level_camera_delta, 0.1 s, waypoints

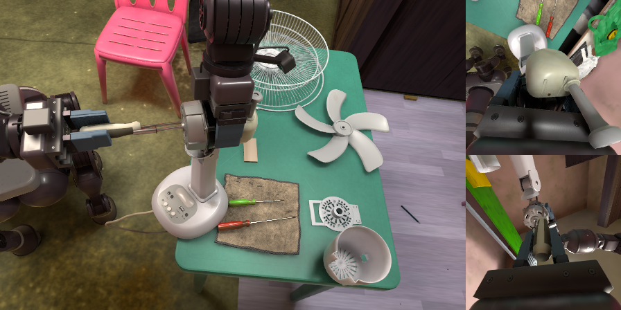R -170 412 281, 97 3 23, -23 -8 97, 25. L 21 393 295, -2 97 -23, 25 -21 -95, 74. Camera 1447, 9 86 51, 99 -10 0

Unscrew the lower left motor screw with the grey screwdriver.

R498501493576503518475 L499498499500501502491
